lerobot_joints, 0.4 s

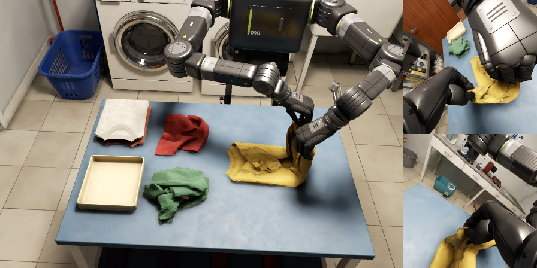R joints 84 15 -81 88 98 -52 -23, 439 130 161, 0 18 -98, -1 98 18, 0, tips 14 35 123, 21 47 125, 4 46 125, -12 47 122, -28 49 109. L joints 90 32 -80 69 105 -76 -44, 567 143 162, -3 13 -99, -19 97 13, 0, tips 14 -41 124, 22 -53 126, 3 -48 125, -12 -47 122, -28 -49 109. Torso joints 286. Base. Camera 1363 -101 1034, -68 -7 -73, -12 99 2
{"right_j1.pos": 84.3, "right_j2.pos": 14.9, "right_j3.pos": -80.6, "right_j4.pos": 88.4, "right_j5.pos": 98.5, "right_j6.pos": -52.0, "right_j7.pos": -23.0, "right_grip.pos": 0, "right_thumb_x.pos": 14.3, "right_thumb_y.pos": 34.6, "right_thumb_z.pos": 122.9, "right_index_x.pos": 21.1, "right_index_y.pos": 46.9, "right_index_z.pos": 124.5, "right_middle_x.pos": 4.2, "right_middle_y.pos": 46.4, "right_middle_z.pos": 124.8, "right_ring_x.pos": -12.3, "right_ring_y.pos": 46.8, "right_ring_z.pos": 122.0, "right_little_x.pos": -28.0, "right_little_y.pos": 48.9, "right_little_z.pos": 108.7, "left_j1.pos": 89.7, "left_j2.pos": 32.5, "left_j3.pos": -79.6, "left_j4.pos": 69.0, "left_j5.pos": 104.7, "left_j6.pos": -75.6, "left_j7.pos": -44.1, "left_grip.pos": 0, "left_thumb_x.pos": 14.4, "left_thumb_y.pos": -41.2, "left_thumb_z.pos": 124.5, "left_index_x.pos": 22.0, "left_index_y.pos": -53.3, "left_index_z.pos": 126.5, "left_middle_x.pos": 3.1, "left_middle_y.pos": -48.1, "left_middle_z.pos": 125.1, "left_ring_x.pos": -12.4, "left_ring_y.pos": -47.3, "left_ring_z.pos": 121.7, "left_little_x.pos": -27.6, "left_little_y.pos": -48.8, "left_little_z.pos": 109.5, "t1.pos": 285.6, "forward.pos": 0.0, "left.pos": 0.0, "turn_left.pos": 0.0}

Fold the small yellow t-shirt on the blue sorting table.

{"right_j1.pos": 83.6, "right_j2.pos": 17.2, "right_j3.pos": -79.6, "right_j4.pos": 89.8, "right_j5.pos": 99.3, "right_j6.pos": -52.5, "right_j7.pos": -24.5, "right_grip.pos": 0, "right_thumb_x.pos": 21.3, "right_thumb_y.pos": 75.1, "right_thumb_z.pos": 99.9, "right_index_x.pos": 17.6, "right_index_y.pos": 23.2, "right_index_z.pos": 110.4, "right_middle_x.pos": 5.7, "right_middle_y.pos": 34.2, "right_middle_z.pos": 117.4, "right_ring_x.pos": -12.3, "right_ring_y.pos": 46.7, "right_ring_z.pos": 122.0, "right_little_x.pos": -27.9, "right_little_y.pos": 48.8, "right_little_z.pos": 108.7, "left_j1.pos": 90.0, "left_j2.pos": 30.7, "left_j3.pos": -79.6, "left_j4.pos": 68.4, "left_j5.pos": 104.2, "left_j6.pos": -75.5, "left_j7.pos": -42.9, "left_grip.pos": 0, "left_thumb_x.pos": 21.7, "left_thumb_y.pos": -86.8, "left_thumb_z.pos": 94.9, "left_index_x.pos": 18.0, "left_index_y.pos": -24.5, "left_index_z.pos": 111.2, "left_middle_x.pos": 5.5, "left_middle_y.pos": -35.6, "left_middle_z.pos": 117.6, "left_ring_x.pos": -12.4, "left_ring_y.pos": -48.0, "left_ring_z.pos": 121.7, "left_little_x.pos": -27.5, "left_little_y.pos": -48.7, "left_little_z.pos": 109.5, "t1.pos": 285.6, "forward.pos": 0.0, "left.pos": 0.0, "turn_left.pos": 0.0}
